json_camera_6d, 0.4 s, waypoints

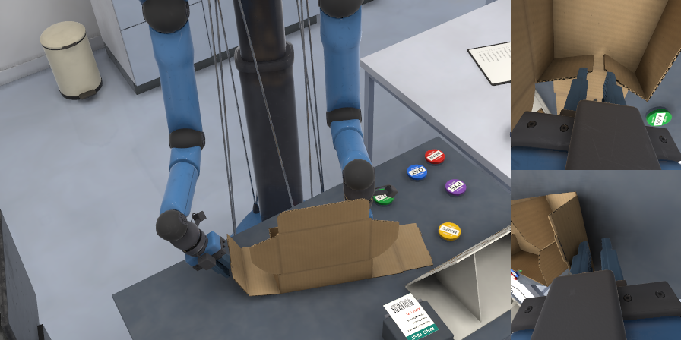R -68 257 1704, 60 55 58, -79 52 32, 18. L 268 173 1701, 11 72 68, -14 -67 73, 25. Base. Camera 1412, -11 -71 -69
{"right": {"position": [-0.068, 0.257, 1.704], "rotation": [0.127, 0.648, -0.751, -0.793, 0.521, 0.316], "gripper": 0.018}, "left": {"position": [0.268, 0.173, 1.701], "rotation": [-0.985, 0.173, -0.029, -0.139, -0.667, 0.732], "gripper": 0.025}, "base": [0.000, 0.000, 0.000]}

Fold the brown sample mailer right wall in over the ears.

{"right": {"position": [-0.098, 0.271, 1.709], "rotation": [0.140, 0.681, -0.719, -0.844, 0.462, 0.273], "gripper": 0.000}, "left": {"position": [0.277, 0.168, 1.700], "rotation": [-0.985, 0.170, -0.028, -0.137, -0.677, 0.723], "gripper": 0.064}, "base": [0.000, 0.000, 0.000]}
